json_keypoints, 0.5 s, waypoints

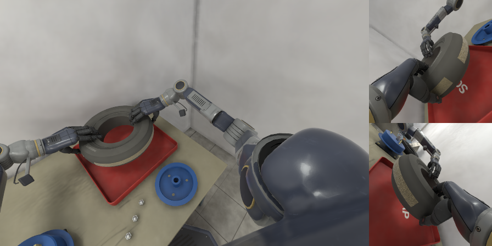R 595 -120 954, 25 44 -86, 0 89 46, 84, tips 16 -1 125, 21 98 126, 4 98 126, -13 99 122, -28 95 107. L 594 116 954, 24 -47 -85, 0 88 -48, 86, tips 15 2 125, 21 -100 126, 4 -96 126, -13 -95 122, -28 -94 107. Base. Camera 105 -42 1455, 57 -35 -74, -53 -85 0
{"right": {"points": [565.9, -172.9, 1057.1, 595.4, -165.9, 929.9, 595.5, -73.4, 977.5], "thumb": [16.2, -1.1, 124.9], "index": [21.1, 98.2, 125.5], "middle": [4.1, 97.6, 125.7], "ring": [-12.7, 99.4, 121.6], "little": [-28.2, 95.4, 106.9]}, "left": {"points": [565.6, 172.2, 1056.6, 593.9, 162.6, 929.0, 593.8, 69.9, 979.6], "thumb": [15.5, 2.3, 124.7], "index": [20.8, -100.4, 125.8], "middle": [4.2, -96.2, 126.0], "ring": [-12.7, -95.1, 121.8], "little": [-27.6, -94.2, 107.4]}, "base": [0.0, 0.0, 0.000]}

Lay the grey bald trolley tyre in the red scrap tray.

{"right": {"points": [564.5, -173.0, 976.3, 593.9, -158.9, 852.5, 593.7, -79.7, 893.7], "thumb": [18.1, 65.0, 108.0], "index": [21.0, 64.3, 125.6], "middle": [3.9, 78.6, 124.2], "ring": [-11.3, 91.0, 122.6], "little": [-28.0, 96.7, 106.3]}, "left": {"points": [564.0, 172.1, 974.6, 592.6, 156.8, 850.5, 592.9, 77.0, 893.5], "thumb": [18.1, -65.5, 106.7], "index": [21.8, -67.4, 127.8], "middle": [2.9, -78.3, 123.9], "ring": [-11.3, -88.6, 122.2], "little": [-28.2, -97.2, 106.3]}, "base": [0.0, 0.0, -0.001]}
